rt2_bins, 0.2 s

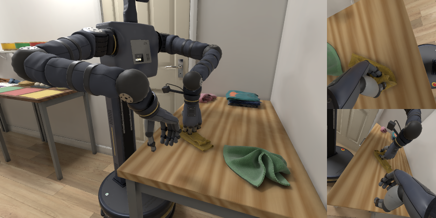R 506 -298 898, -1 0 -100, -8 100 0, 34, tips 15 22 124, 21 71 125, 4 72 125, -13 72 122, -28 74 109. L 421 -33 835, -44 51 -74, -48 56 68, 4, tips 16 -41 122, 20 -60 125, 4 -59 124, -13 -54 122, -27 -55 109. Base. Camera 839 -647 1172, -63 71 -32, 75 66 -2

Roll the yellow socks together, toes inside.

0 128 128 128 128 128 128 163 128 128 128 128 128 128 128 128 128 128 128 128 128 128 128 129 127 127 131 130 130 255 128 128 128 128 128 128 128 128 128 128 128 128 128 128 128 128 128 128
